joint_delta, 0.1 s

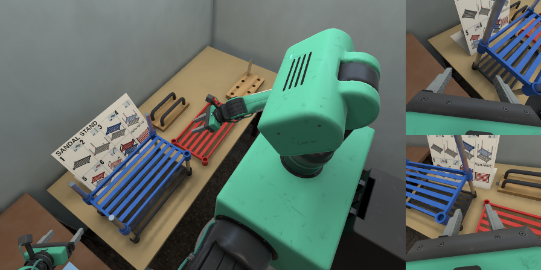R joints 7 60 -37 137 -159 51 38, 466 -207 258, 68 38 -63, 48 -88 -1, 50. L joints 9 65 -19 98 -78 48 -52, 573 405 233, 46 -60 -65, -78 -62 1, 90. Torso joints 720. Base. Camera 83 291 1074, 33 -47 -82, -82 -57 0

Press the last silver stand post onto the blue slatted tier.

R429558557488459464579500 L500500499500499500500500 B500500500
